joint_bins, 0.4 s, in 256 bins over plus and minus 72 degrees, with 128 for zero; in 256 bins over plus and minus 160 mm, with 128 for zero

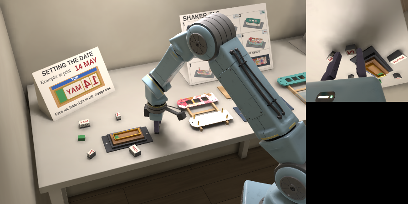R joints 29 45 -4 102 -4 40 -52, 503 -273 33, -1 1 -100, -8 100 1, 40. Torso joints 502. Base. Camera 262 666 885, 21 -77 -60, -97 -26 0

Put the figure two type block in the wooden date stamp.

128 130 128 128 128 127 128 55 128 128 128 128
